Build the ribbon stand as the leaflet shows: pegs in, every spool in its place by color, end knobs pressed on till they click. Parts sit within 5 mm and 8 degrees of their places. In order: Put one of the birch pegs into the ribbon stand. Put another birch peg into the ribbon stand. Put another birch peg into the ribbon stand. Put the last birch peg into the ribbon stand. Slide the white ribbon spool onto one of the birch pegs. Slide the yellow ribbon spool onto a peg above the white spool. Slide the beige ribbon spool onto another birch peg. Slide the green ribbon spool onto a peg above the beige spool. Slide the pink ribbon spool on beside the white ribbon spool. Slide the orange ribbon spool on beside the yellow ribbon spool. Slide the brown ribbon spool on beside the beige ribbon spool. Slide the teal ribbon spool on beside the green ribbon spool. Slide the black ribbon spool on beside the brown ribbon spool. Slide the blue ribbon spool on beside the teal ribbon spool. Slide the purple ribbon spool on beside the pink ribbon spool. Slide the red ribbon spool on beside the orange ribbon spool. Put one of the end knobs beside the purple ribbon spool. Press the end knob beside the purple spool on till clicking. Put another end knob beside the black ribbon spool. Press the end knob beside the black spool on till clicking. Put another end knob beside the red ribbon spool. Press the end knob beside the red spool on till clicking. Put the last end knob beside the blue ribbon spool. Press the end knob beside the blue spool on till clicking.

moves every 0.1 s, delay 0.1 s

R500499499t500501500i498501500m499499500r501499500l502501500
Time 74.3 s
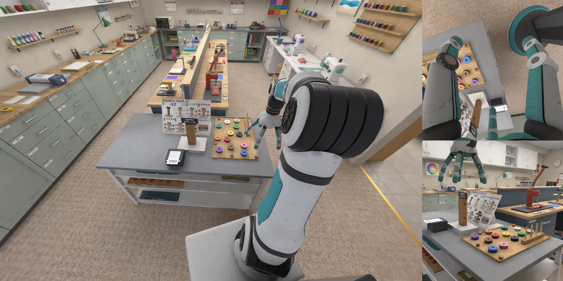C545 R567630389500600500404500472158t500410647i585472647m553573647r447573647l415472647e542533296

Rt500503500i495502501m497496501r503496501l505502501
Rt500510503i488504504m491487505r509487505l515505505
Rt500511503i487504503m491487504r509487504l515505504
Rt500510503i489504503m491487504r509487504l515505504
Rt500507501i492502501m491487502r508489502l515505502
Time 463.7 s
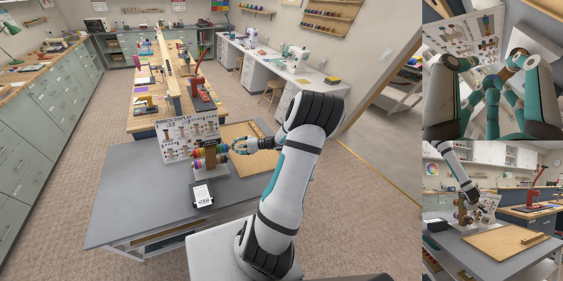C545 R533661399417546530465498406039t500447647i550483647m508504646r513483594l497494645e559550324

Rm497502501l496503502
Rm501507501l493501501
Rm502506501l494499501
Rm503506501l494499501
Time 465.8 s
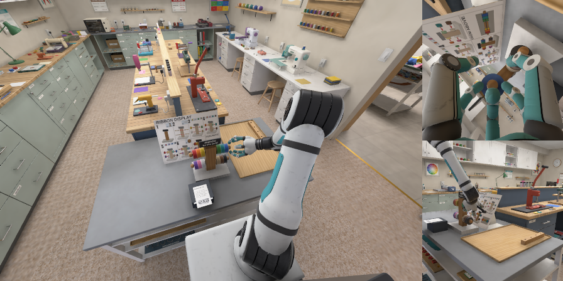C545 R529661398417546530465498406051t500447647i550483647m516521647r513483594l475492647e558549323

hold
hold
R501499499500500499500
hold
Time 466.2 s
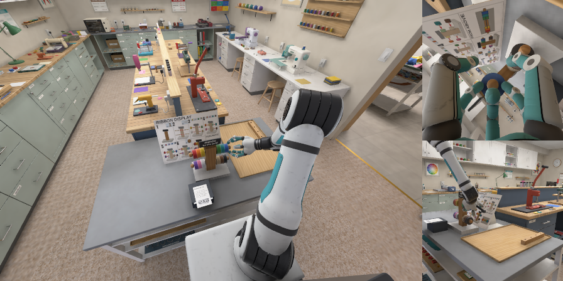C545 R528660398417546530465498406051t500447647i550483647m516521647r513483594l475492647e557549323

hold
Rm496495501l506502501
hold
Rm496495501l506502501
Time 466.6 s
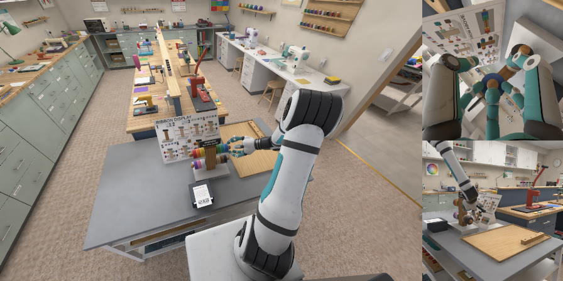C545 R528660398417547530465498406050t500447647i550483647m515521647r513483594l476492647e557549323

Rm496495499l507502499
Rm497496499l505502499
Rm497496499l505502499
Rm496494497l507503497
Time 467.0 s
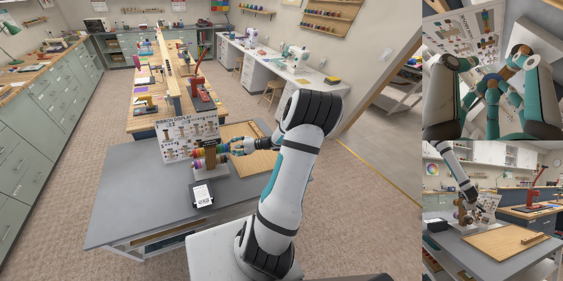C545 R528660398417547530465498406046t500447647i550483647m511516648r513483594l482494648e557549323

Rm494492496l509504496
Rm493491494l510505494
Rm492491494l511505494
Rm491491494l511506494
Rm490491493l511507493
hold
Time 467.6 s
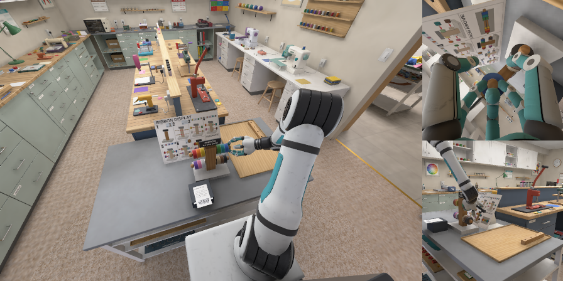C545 R528660398417547530465498406045t500447647i550483647m511514647r513483594l483494648e557549323

hold
R501499500
R502499501
R503499501
R504499501
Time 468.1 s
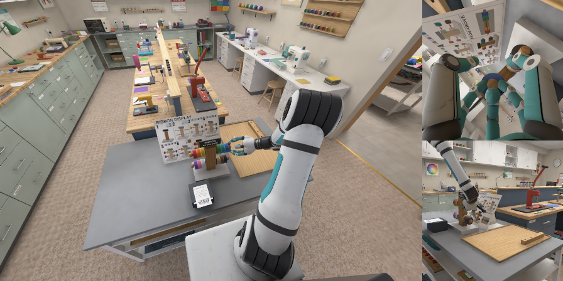C545 R529661398417547530465498406045t500447647i550483647m511514647r513483594l483494647e557549323

hold
hold
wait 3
R500498499
R499497499
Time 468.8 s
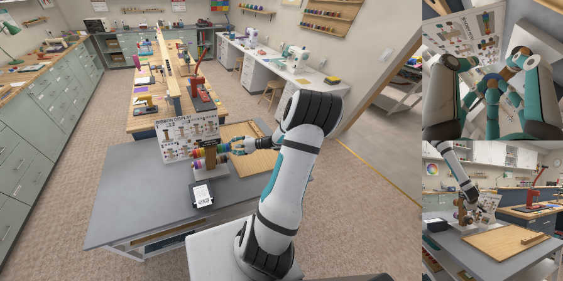C545 R529661399417547530465498406045t500447647i550483647m511514647r513483594l483494647e557549323

R496497498
R494498497
R495499498
hold
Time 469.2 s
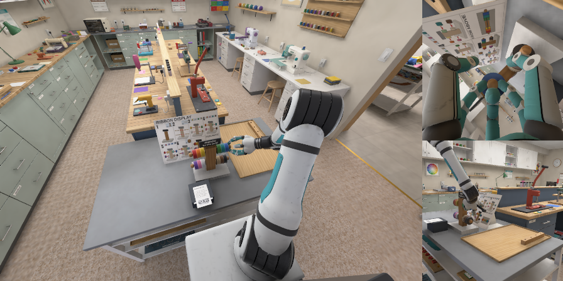C545 R528660399417547530465499406045t500447647i550483647m511513647r513483594l483494647e556549323

R500501498
R501502498
hold
hold
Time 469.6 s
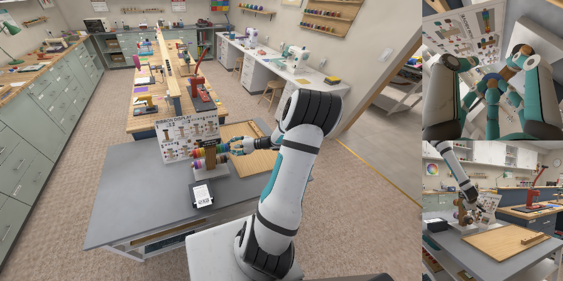C545 R528660398417547530465498406045t500447647i550483647m511513647r513483594l483494647e556549323

hold
Rm504505500l494498500
hold
Rm504505500l494498500
Rm504505500l496499500
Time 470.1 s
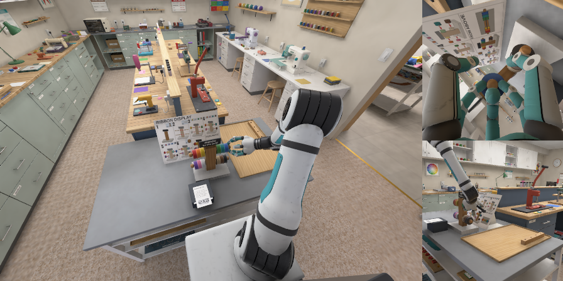C545 R528661398417547530465498406047t500447647i550483647m513516647r513483594l480493647e557549323

Rm501503500l499500500
Rm500501500
Rm499500500
hold
Rm499500500
hold
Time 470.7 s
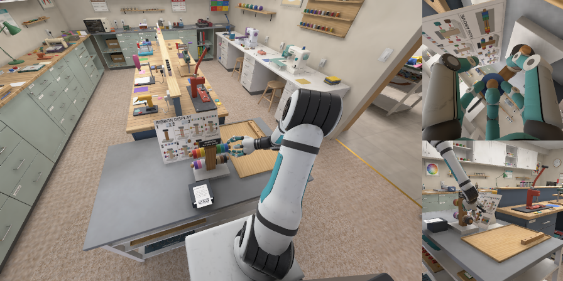C545 R528661398417547530465498406050t500447647i550483647m515520647r513483594l477492647e557549323

hold
R504494495
R509489490
R512486487
R514484486
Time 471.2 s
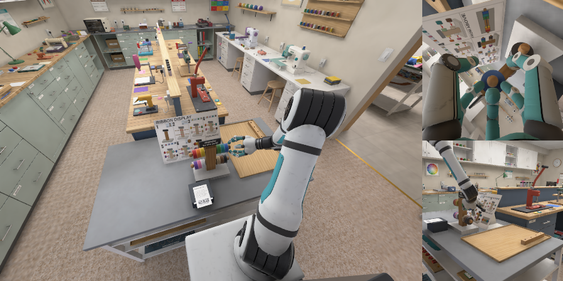C545 R530658396417547530465499406050t500447647i550483647m514520647r513483594l477492647e557547321

R517480483
R521475480
R522472476501500501500
R520473476
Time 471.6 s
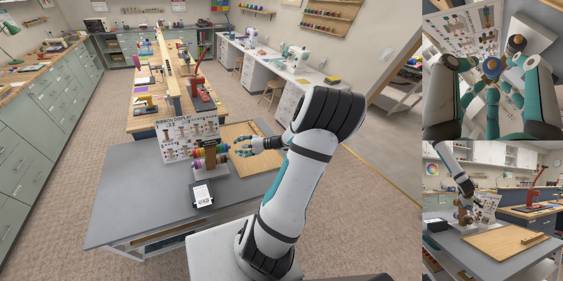C545 R537650389417547531464499407050t500447647i550483647m514520647r513483594l477492647e557542312

R515479481
R510485487
R505492493
hold
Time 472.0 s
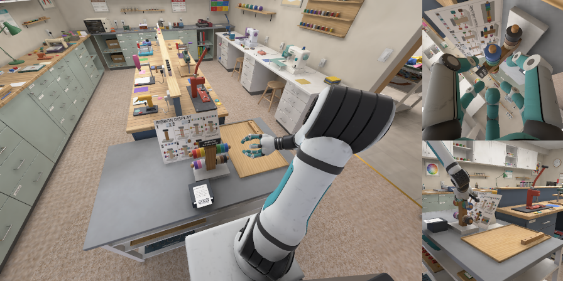C545 R544641381417546531464499407050t500447647i550483647m514520647r513483594l477492647e556538303

hold
hold
hold
hold
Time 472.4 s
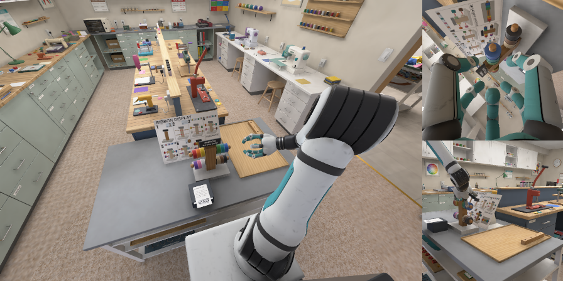C545 R544640381417546531464499407050t500447647i550483647m514520647r513483594l477492647e556538303

hold
hold
hold
hold
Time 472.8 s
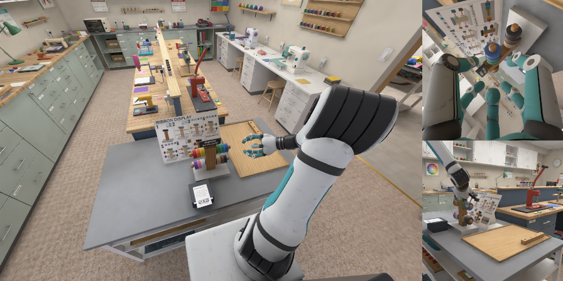C545 R544640381417546531464499407050t500447647i550483647m514520647r513483594l477492647e556538303

hold
hold
hold
hold
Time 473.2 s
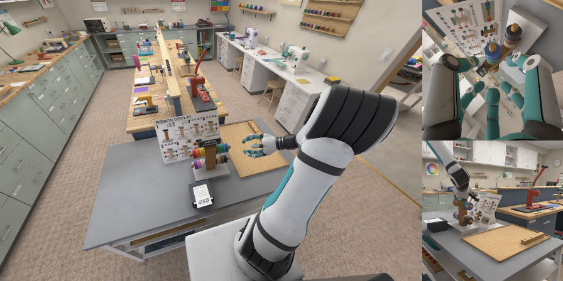C545 R544640381417546531464499407050t500447647i550483647m514520647r513483594l477492647e556538303

done
